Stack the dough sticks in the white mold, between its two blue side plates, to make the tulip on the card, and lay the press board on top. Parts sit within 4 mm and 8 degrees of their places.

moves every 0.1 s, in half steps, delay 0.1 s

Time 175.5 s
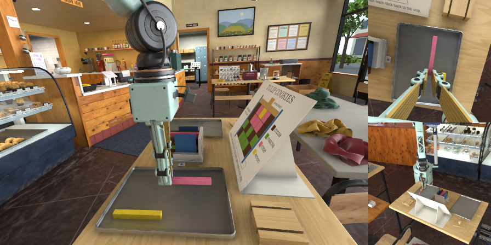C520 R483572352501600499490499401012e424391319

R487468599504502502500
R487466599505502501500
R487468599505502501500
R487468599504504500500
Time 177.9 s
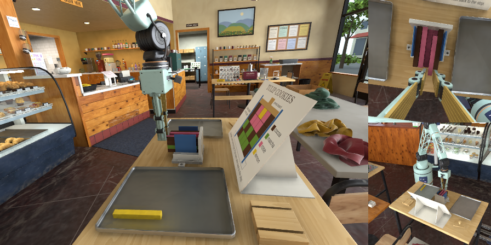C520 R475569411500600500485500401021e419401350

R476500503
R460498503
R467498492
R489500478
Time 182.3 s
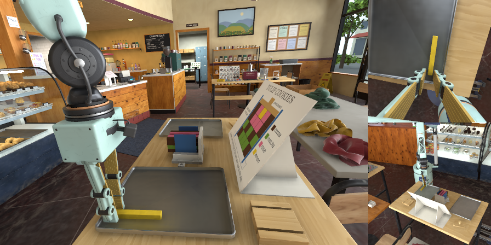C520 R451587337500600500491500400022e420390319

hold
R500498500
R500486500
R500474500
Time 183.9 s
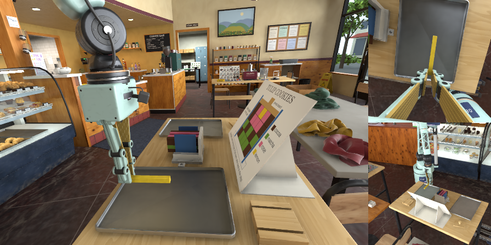C520 R456573353500600499490499401012e409386320

R534468596503502501500
R533468594504504500500
R533468594504504500500
R534468596504504500500
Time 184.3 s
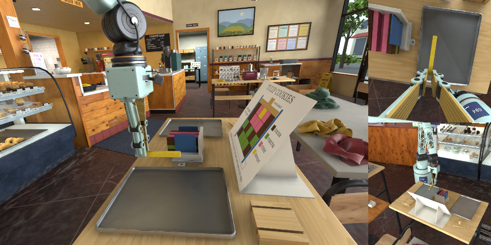C520 R463565374500600498487498401012e409388327

R536468595
R534470596504502500500
R532478597504502500500
R531490598
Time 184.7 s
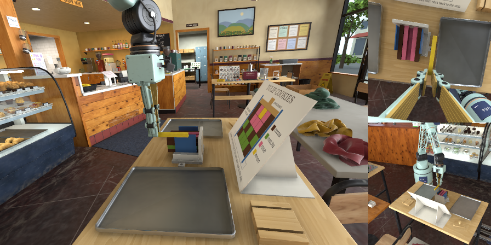C520 R470558394500600498485498401012e411391336

R525508590
R520522572
R512532539
R504538514
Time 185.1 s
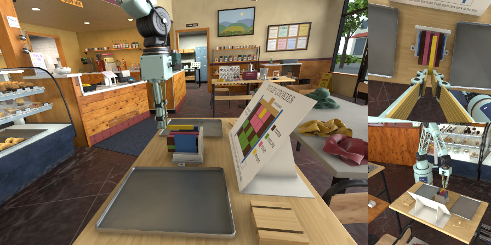C520 R476560414499600498485498401012e416398348

R500528500
R499516498
R501510497
R500514500
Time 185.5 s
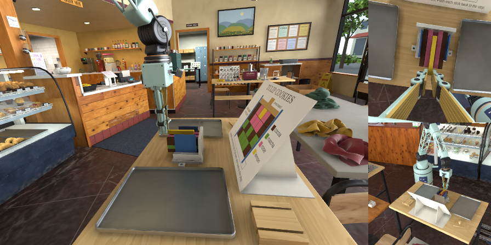C520 R476565415500600500485500401012e418401350

R500518500
R500518500
R500514500
R500508500
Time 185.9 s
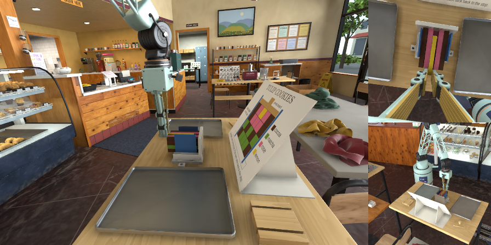C520 R476569415500600500485500401012e419402352

hold
hold
R500500500500500500509
hold
hold
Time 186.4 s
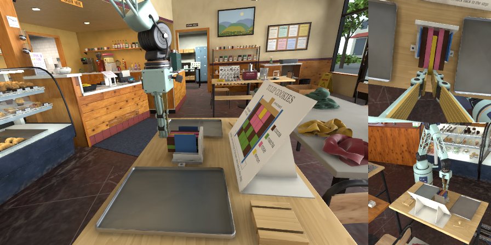C520 R476569415500600500485500401012e419402352

hold
hold
hold
R488500503
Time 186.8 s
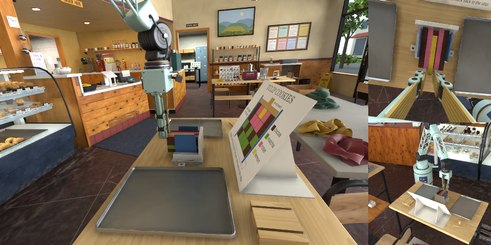C520 R476569415500600500485500401021e419402352

R468500505
R465500512
R485498521
R510500520
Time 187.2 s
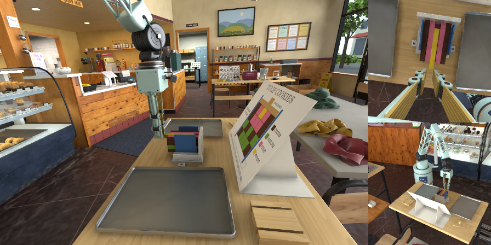C520 R471569417501600500485500401021e417401353

R529500506
R535500496
R526500494
R515500498
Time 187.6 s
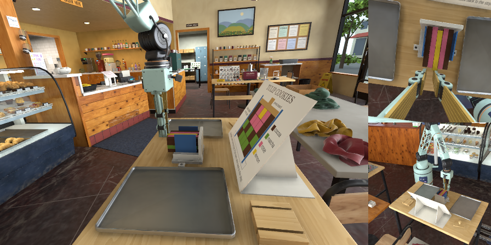C520 R476569418500600500485500401021e419403354

hold
hold
R494498501
R488494507500500500531
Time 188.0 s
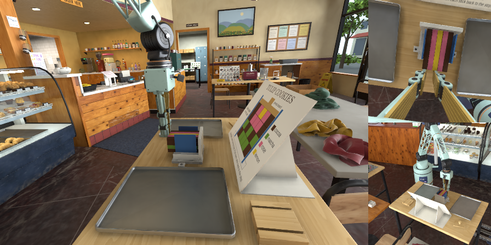C520 R477569418500600500485500401021e420403354

R493480527
R505466551
R516456570
R527454580
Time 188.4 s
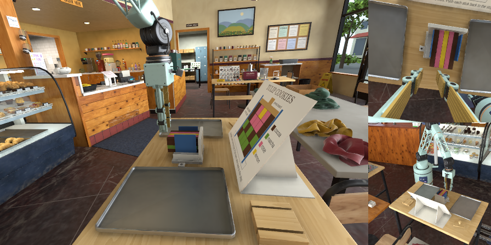C520 R477563425500600500485500401051e418403355

R548462576
R567472565
R583486553
R591494543
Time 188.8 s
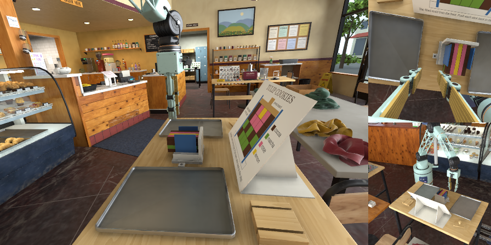C520 R485556439499600499485499401052e422409362

R597500538
R599502537
R598502535
R596504536
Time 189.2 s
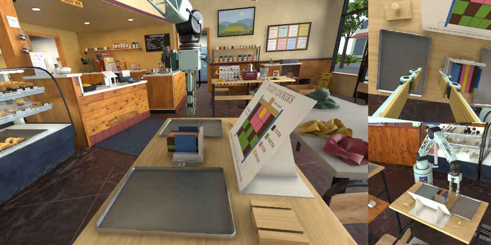C520 R508555449498600499485499401052e435422369

R585508538
R575514537
R556516532
R538516524
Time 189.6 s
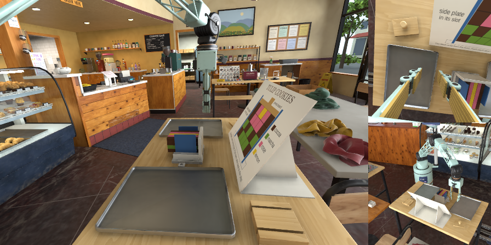C520 R523556456498600499485499401052e447437376

R518510515
hold
hold
hold
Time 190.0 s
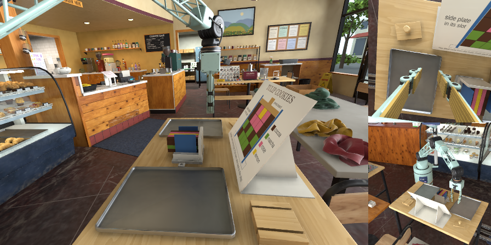C520 R528558460499600500485499401052e450442379

B501501500
B505508500
B513520500
B522533500
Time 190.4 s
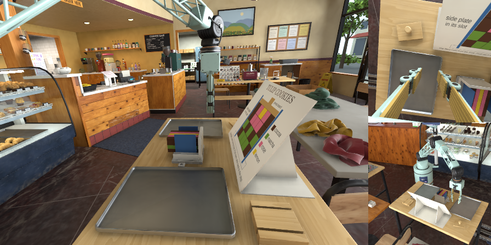C520 R528558462500600500485500401052e450441379

B528541500
B529543500
R502500499 B526539500
B520529500
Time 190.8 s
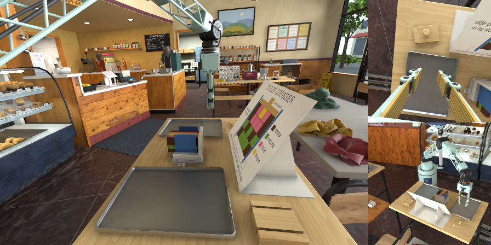C520 R532558483500600500485500401052e452441398

B510515500
hold
hold
hold
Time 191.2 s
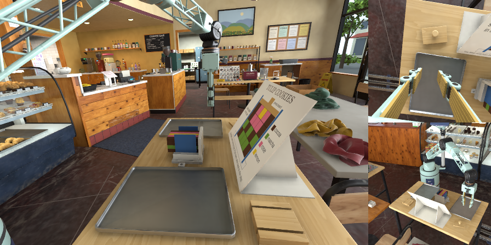C520 R533558490500600499485499401052e454442409

hold
hold
hold
R509504499500512500500
R519508496500524500500
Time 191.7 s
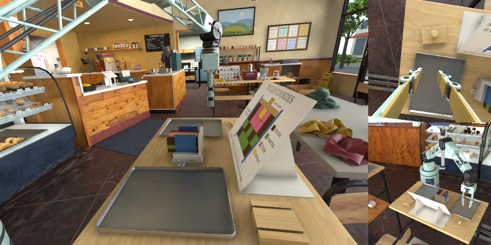C520 R533558489500600500485500401052e454441408

R526514496500532500500
R527514495500536500500
R529514494500536500500
R529514494500536500500
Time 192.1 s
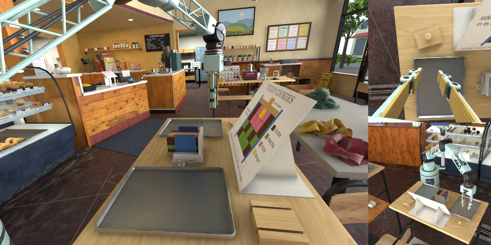C520 R537560489500600500467500406052e457445408

R527514495502538499500
R527516495501538497500
R527512495499536498500
R528514497500536500500
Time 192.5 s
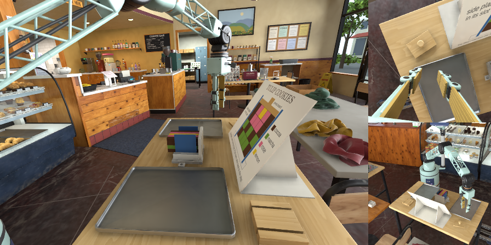C520 R543563488499600500441500419052e462450408

R529516494500536500500
R529512494502536499500
R527512495501536497500
R527514495501536497500
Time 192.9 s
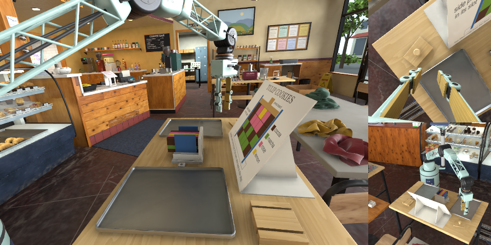C520 R550566487499600500419499441052e466456409

R528516497500536500500
R530514496500536500500
R527514495499536498500
R529514494501536497500
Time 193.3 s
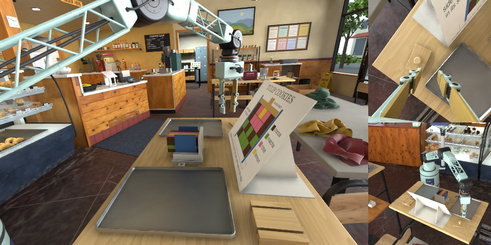C520 R556569486499600500406499466052e470462409

R541516494502532499500
R550522491500524500500
R550522491500514500500
R543518493
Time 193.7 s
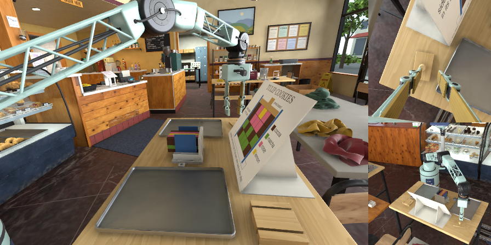C520 R565572485499600500401499489052e476472409

R526510496
hold
hold
hold
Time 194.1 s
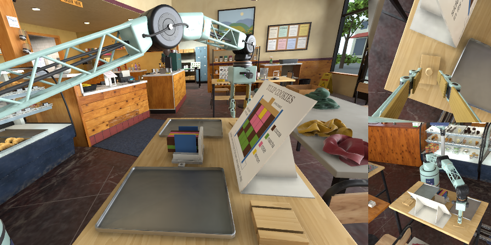C520 R570575484499600500400499491052e480480409

R501520502
R501538502
R501546502
R500534500
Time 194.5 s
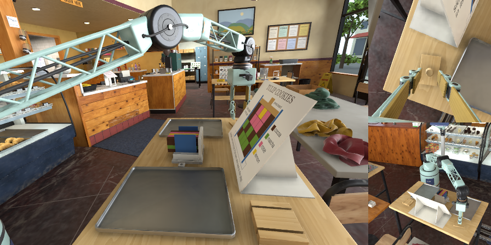C520 R570579484499600500400499491052e480481410

R500520500
R500512500
hold
hold
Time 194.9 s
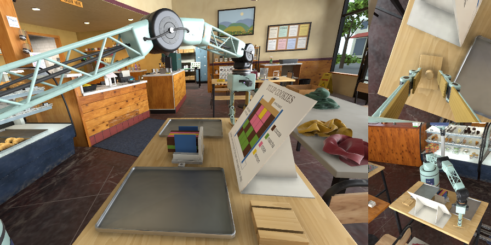C520 R570584484499600500400499491052e481482410

hold
R500500500500500500462
hold
hold
hold
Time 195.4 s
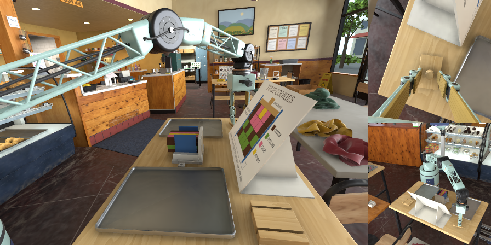C520 R570584484500600500400500491045e481482410

hold
hold
R500498500
R500486500
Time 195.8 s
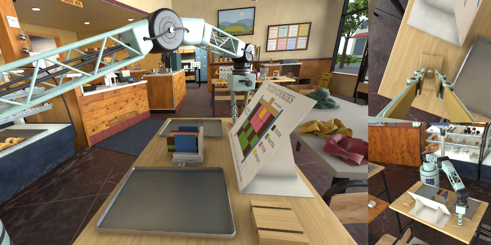C520 R570584484500600500400500491026e481482410

R500472500
R500460500
R500458500
R500472500500500500500
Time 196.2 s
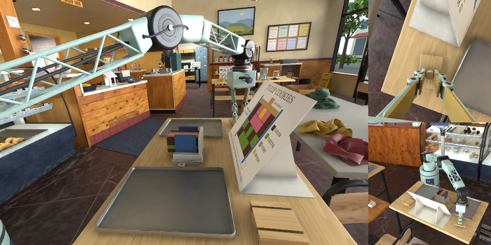C520 R571579484500600500400500491026e480480409

hold
hold
hold
hold
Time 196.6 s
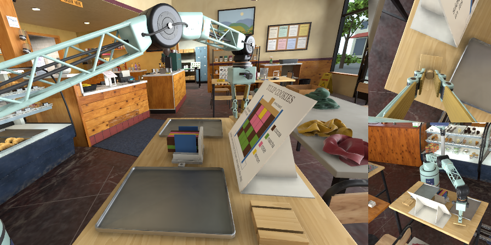C520 R571576484500600500400500491026e480479409

R499500498
hold
R499498498
hold
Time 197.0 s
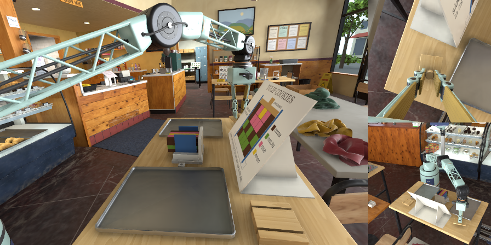C520 R570576484500600500400500491026e480479409

hold
hold
R483494494500490500500
R463488489500478500500
